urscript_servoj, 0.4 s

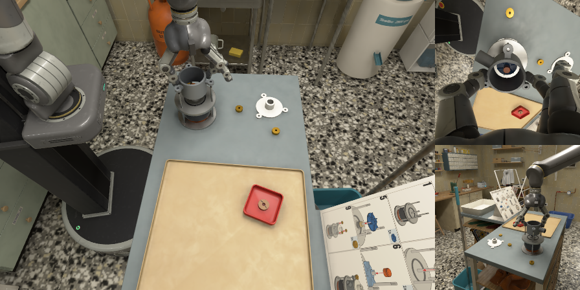R joints 26 1 21 115 -22 76 -32, 474 -31 1037, 0 0 -100, 99 12 0, 72, tips 0 -51 176, 30 103 173, 0 44 178, -30 97 176. Torso joints 676. Camera 476 -603 1563, 6 53 -85, 99 -14 -2
servoj([0.4482, 0.0131, 0.3746, 2.0039, -0.3778, 1.3291, -0.5640])
rq_move(135)
set_thumb([0.000, -0.051, 0.176])
set_index([0.030, 0.103, 0.173])
set_middle([0.000, 0.044, 0.178])
set_ring([-0.030, 0.097, 0.176])
set_torso([0.676])

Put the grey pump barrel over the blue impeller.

servoj([0.4435, 0.0330, 0.3734, 2.0359, -0.3632, 1.2643, -0.5350])
rq_move(159)
set_thumb([0.000, -0.024, 0.171])
set_index([0.030, 0.108, 0.170])
set_middle([0.000, 0.005, 0.167])
set_ring([-0.030, 0.098, 0.176])
